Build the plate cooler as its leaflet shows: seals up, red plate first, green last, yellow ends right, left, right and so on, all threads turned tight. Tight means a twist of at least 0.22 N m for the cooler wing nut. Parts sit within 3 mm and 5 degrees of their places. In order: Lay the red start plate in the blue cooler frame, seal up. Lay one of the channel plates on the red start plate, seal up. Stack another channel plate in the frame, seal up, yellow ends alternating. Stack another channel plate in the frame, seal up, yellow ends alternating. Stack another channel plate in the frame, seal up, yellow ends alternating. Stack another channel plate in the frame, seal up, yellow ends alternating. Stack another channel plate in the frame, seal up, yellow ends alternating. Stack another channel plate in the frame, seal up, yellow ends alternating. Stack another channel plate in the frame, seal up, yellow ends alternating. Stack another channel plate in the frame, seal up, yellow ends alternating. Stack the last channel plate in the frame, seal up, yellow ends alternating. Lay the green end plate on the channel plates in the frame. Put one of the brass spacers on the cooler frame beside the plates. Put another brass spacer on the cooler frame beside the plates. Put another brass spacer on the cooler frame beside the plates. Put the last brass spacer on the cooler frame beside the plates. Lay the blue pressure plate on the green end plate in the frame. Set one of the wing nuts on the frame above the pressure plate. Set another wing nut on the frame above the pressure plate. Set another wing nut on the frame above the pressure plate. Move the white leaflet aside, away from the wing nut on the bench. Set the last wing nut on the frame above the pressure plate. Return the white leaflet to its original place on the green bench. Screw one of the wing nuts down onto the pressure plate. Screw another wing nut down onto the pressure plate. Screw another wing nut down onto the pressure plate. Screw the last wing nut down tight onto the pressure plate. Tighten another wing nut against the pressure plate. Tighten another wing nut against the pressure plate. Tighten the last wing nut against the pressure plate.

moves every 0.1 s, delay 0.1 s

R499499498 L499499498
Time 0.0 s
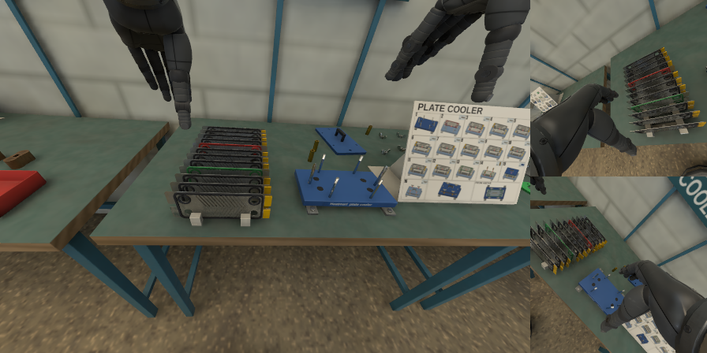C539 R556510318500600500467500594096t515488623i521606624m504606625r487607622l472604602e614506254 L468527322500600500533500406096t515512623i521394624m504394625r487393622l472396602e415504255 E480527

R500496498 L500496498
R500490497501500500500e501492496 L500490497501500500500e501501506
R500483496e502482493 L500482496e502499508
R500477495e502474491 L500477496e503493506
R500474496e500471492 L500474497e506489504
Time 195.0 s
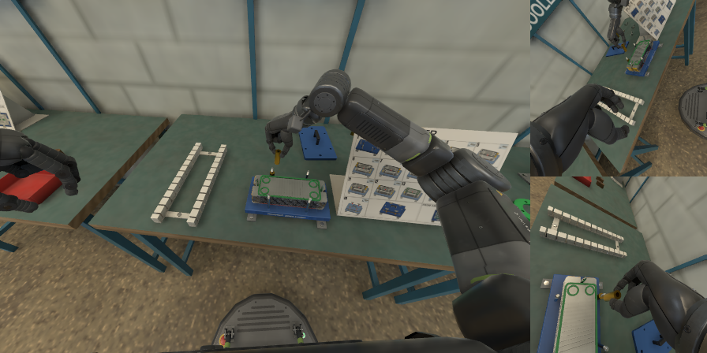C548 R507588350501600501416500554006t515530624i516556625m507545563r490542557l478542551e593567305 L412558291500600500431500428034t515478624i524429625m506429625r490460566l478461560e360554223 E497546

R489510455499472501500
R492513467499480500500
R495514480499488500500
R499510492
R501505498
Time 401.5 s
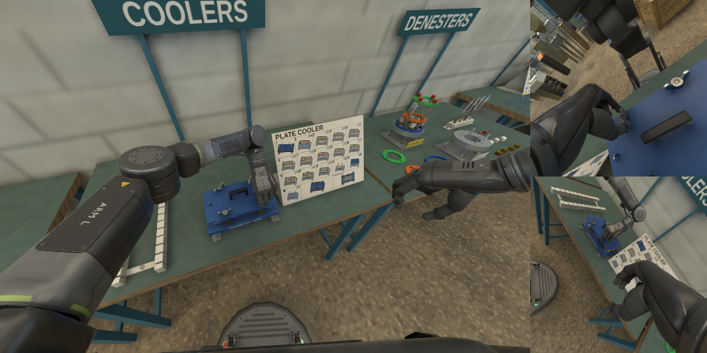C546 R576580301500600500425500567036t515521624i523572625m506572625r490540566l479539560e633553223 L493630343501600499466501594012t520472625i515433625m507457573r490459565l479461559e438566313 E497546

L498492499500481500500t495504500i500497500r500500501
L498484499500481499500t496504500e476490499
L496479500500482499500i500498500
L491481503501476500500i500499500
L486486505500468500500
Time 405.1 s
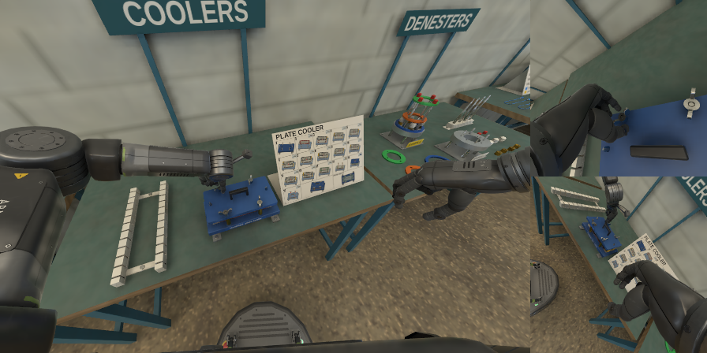C546 R577580301500600500425500567036t515521624i523572625m506572625r490540566l479539560e633553223 L454630360500600500559500419017t515476625i515430625m507457574r490459566l479461560e405550305 E497546

L498499499500534500500t500497499i500503499
L499499499500528500500t500494498i500506499m500500499r500500499l500500499
L500499500500523500500t500501500i500501500m500500501r499500500l499500500e487496491
L500499500500520499500
L499499500500519499500r500500501l500500501
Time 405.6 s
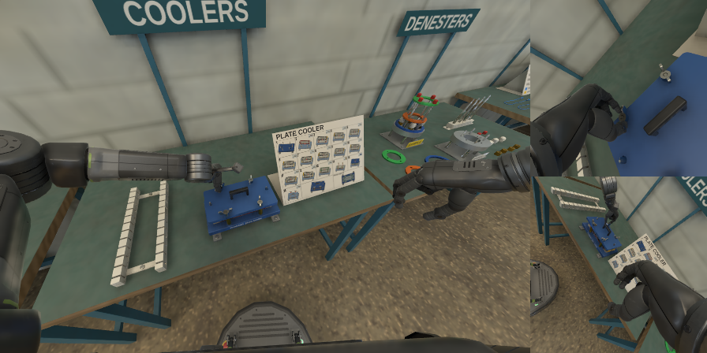C546 R577580301500600500425500567036t515521624i523572625m506572625r490540566l479539560e634553224 L455630360499600500507500400007t515469623i516436624m506457573r490460565l479461559e395548299 E497546

L498500500500518499500
L498499500500518500500e493495494
L499500499500519500500
L499500499500519500500t499500500
L499500500500519499500i499500500
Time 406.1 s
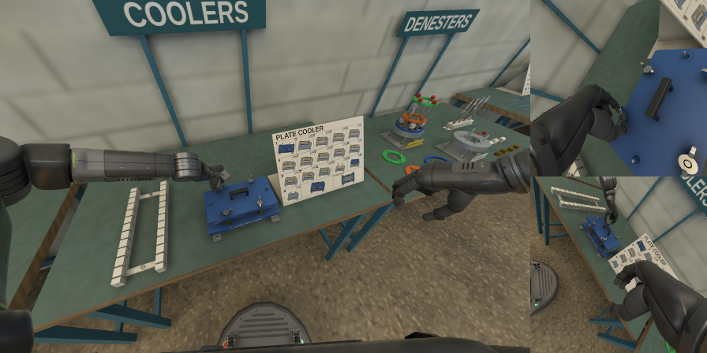C546 R577580301500600500425500567036t515521624i523572625m506572625r490540566l479539560e634553223 L454631360499600500473500404013t516473624i515433625m506457575r490460566l478461560e390546296 E497546

L499500500500518499500t498500500e495501496
L499499499500518500500t498500500e495504496
L499499499500519500500e496505497
L499500500500519500500
L499499500500519500500
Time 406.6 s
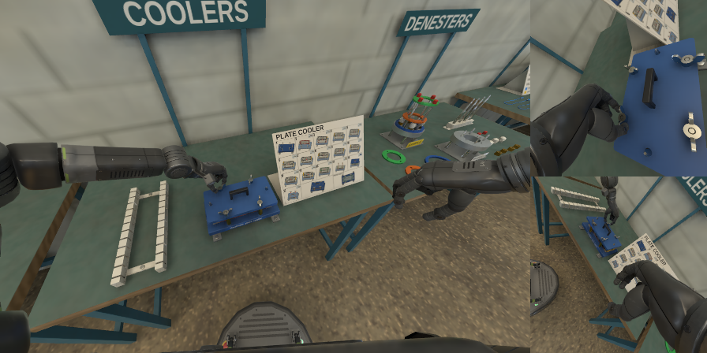C546 R577580301500600500425500567036t515521624i523572625m506572625r490540566l479539560e634553223 L454630360499600500442500419013t516473624i515433625m506457575r490460566l478461560e388546294 E497546

L499499500500520500500
L499500500500520500500t497500500
L499500500500519500500
L499500499500519500500i500502500
L499500499500519500500t496500499
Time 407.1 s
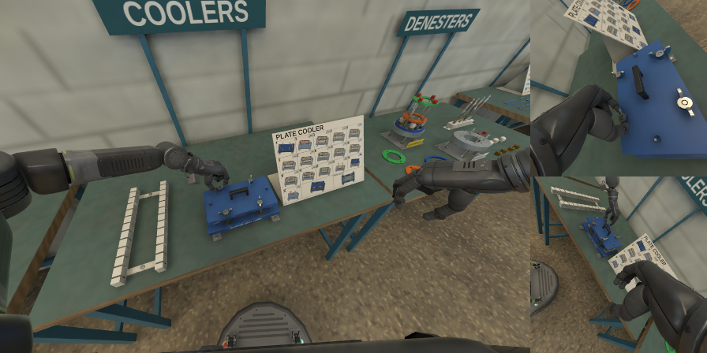C546 R577580301500600500425500566036t515521624i523572625m506572625r490540566l479539560e634553223 L454630360499600500416499446014t517474625i515432625m506457575r490460566l478461560e387555294 E497546

L499500500500520500500t495500499i501502500
L499500500500520500500i501503500
L500499499500519499500t494500500
L499500499500514499500t493499500e506505504
L499500499500510500500t492499499i501504499
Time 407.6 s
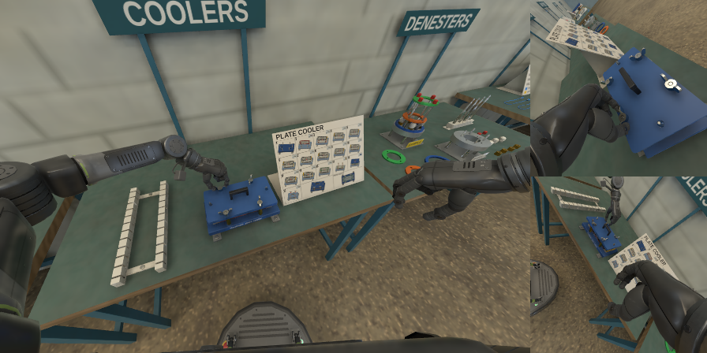C546 R577580301500600500425500567036t515521624i523572625m506572625r490540566l479539560e634553223 L454630360500600500403500477015t518474624i514432626m506457575r490460566l478461560e390561296 E497546

L500500499500508501500t491499499
L500500499500507500500
L499499499500507500500t490499499i501504499
L499499498500507500500
L499500499500507500500t489498499i502505499
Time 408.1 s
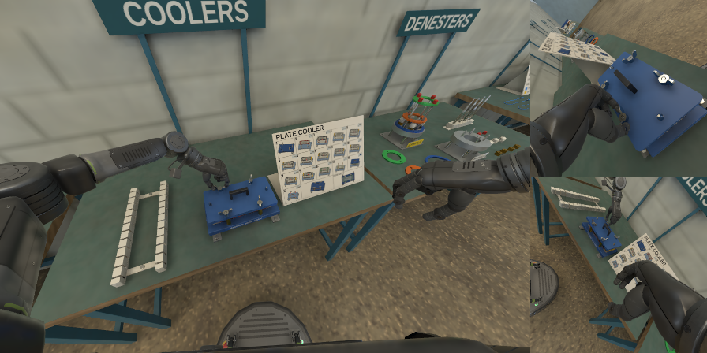C546 R577580301500600500425500566036t515521624i523572625m506572625r490540566l479539560e634553223 L454630360500600500401500488015t518474624i514432626m506457575r490460566l478461560e392562297 E497546

L499499499500508500500
L499499498500508500500t488498499i502506499
L499499499500499500500t487498499
L499499499500497500500
Lt487497499i502506499
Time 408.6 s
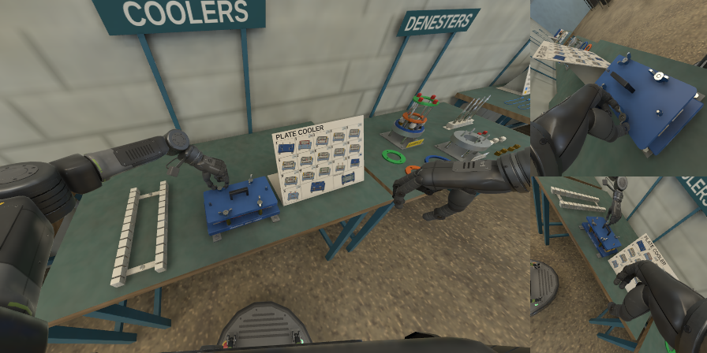C546 R577580301500600500425500567036t515521624i523572625m506572625r490540566l479539560e633553223 L454630360500600500400500493014t517474625i515432626m506457575r490460566l478461560e393563297 E497546

Lt487497498
hold
Lt486499498i502506499
L499499500500498500500t486501498i502503499
L499499500500493500500
L499497500500486500500t486502498
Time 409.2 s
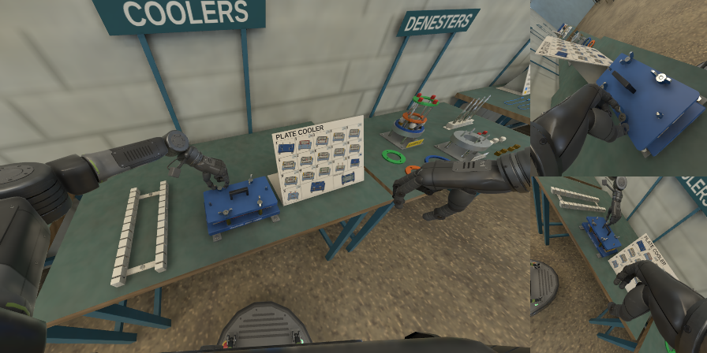C546 R577580301500600500425500567036t515521624i523572625m506572625r490540566l479539560e633553223 L454630360500600500401500489015t515474624i515432625m506457575r490460566l478461560e392563297 E497546

L498495500501480500500i502502499
L497487499501481499500e488483492
L496479497501486499500t492501499
L491472488500491500500t497500500i500501500
L484471476499493500500t509500501i499498501
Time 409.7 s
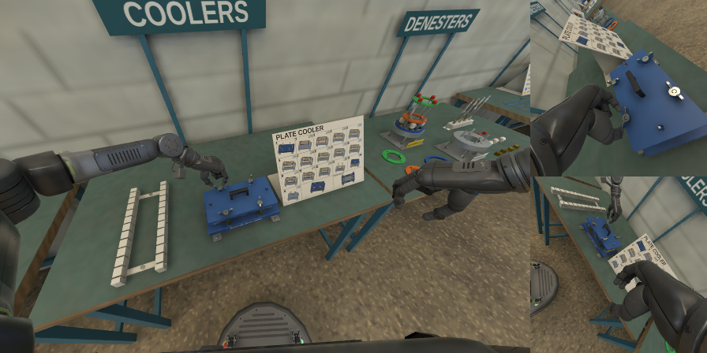C546 R577580301500600500425500566036t515521624i523572625m506572625r490540566l479539560e634553223 L453623358500600500409500460016t503477623i517434624m506457575r490460566l478461560e384554291 E497546

L477470466500494500500t511500501i498497501
L473471459500494500500t510499501
L471471456499493500500e468486451
L470471456499492500500e472490449
L471472457499493500500e475497446
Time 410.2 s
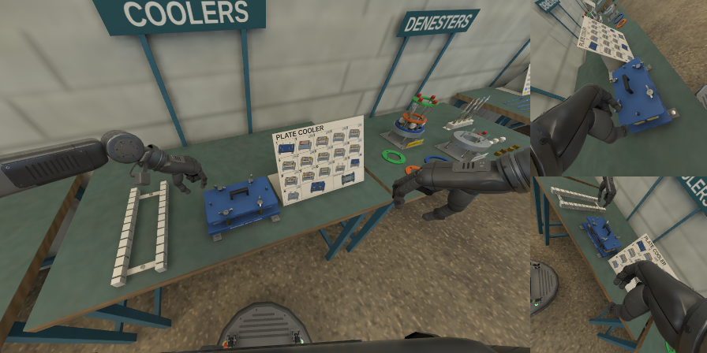C546 R577580301500600500425500566036t515521624i523572625m506572625r490540566l479539560e634553224 L439607338500600501415500448017t515476624i515431625m506457575r490460566l478461560e368546268 E497546

L471472457499493500500e478503443
L471473457499493500500e483508443
L471472457499493500500
L471472458499493500500
L471472458499493500500
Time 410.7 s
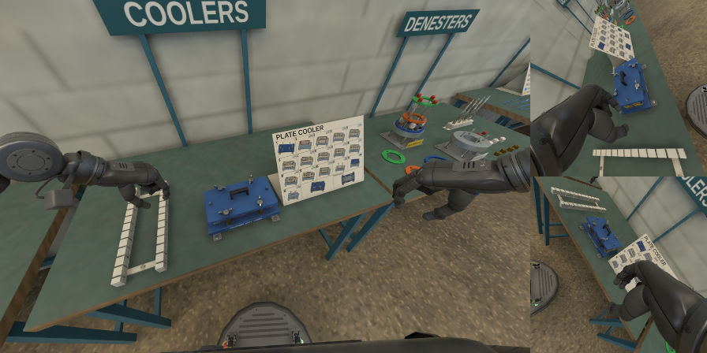C546 R577580302500600500425500566036t515521624i523572625m506572625r490540566l479539560e634553224 L425594317500600501422501438017t515476624i515431625m506457575r490460566l478461560e360550244 E497546

L472473459499493500500
L473474461498493500500
L479480470498495500500
L485486480498497500500
L492492491
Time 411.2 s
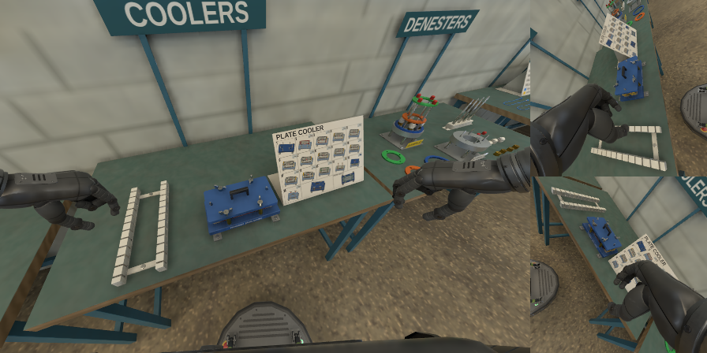C546 R577580302500600500425500567036t515521624i523572625m506572625r490540566l479539560e634553224 L411581297501600501430501428017t515476624i515431625m506457575r490460566l478461560e361562218 E497546

L497497498499500501500
hold
hold
L500499501
hold
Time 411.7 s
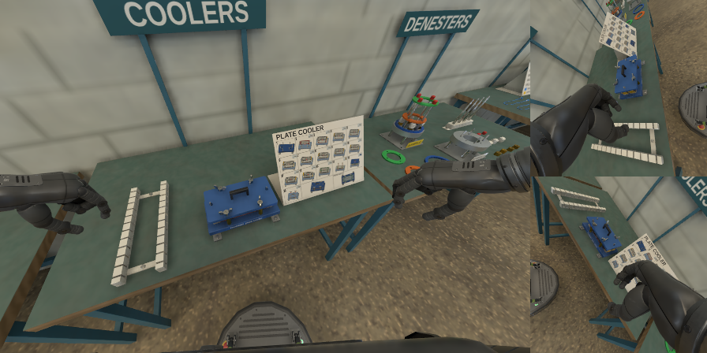C546 R577580302500600500425500567036t515521624i523572625m506572625r490540566l479539560e634553224 L411580295500600500430500428017t515476624i515431625m506457575r490460566l478461560e361563217 E497546

hold
L500500503
hold
hold
hold
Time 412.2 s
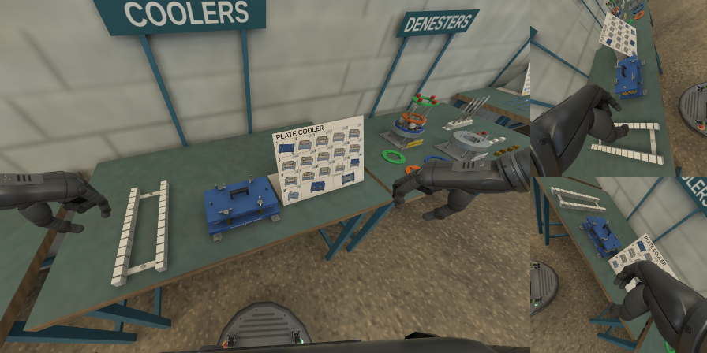C546 R577580302500600500425500567036t515521624i523572625m506572625r490540566l479539560e634553224 L411580296500600500430500428017t515476624i515431625m506457575r490460566l478461560e361562217 E497546

hold
hold
hold
hold
hold
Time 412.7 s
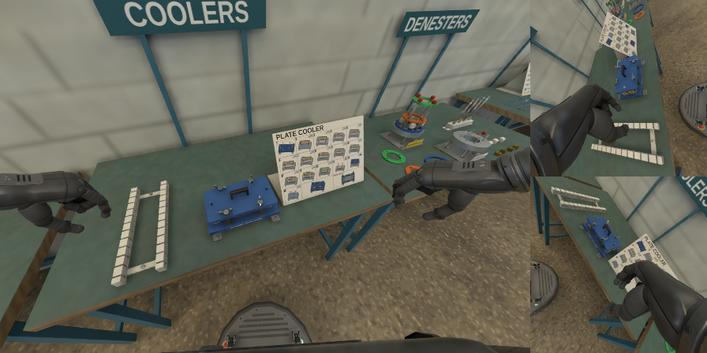C546 R577580302500600500425500566036t515521624i523572625m506572625r490540566l479539560e634553224 L411580296500600500430500428017t515476624i515431625m506457575r490460566l478461560e361562217 E497546

hold
hold
hold
hold
hold
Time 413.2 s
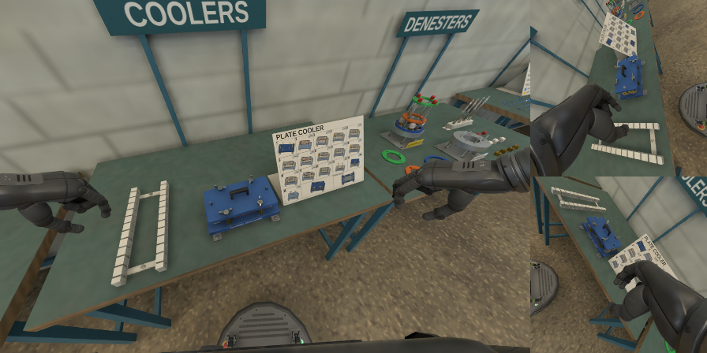C546 R577580302500600500425500567036t515521624i523572625m506572625r490540566l479539560e634553224 L411580296500600500430500428017t515476624i515431625m506457575r490460566l478461560e361562217 E497546

done
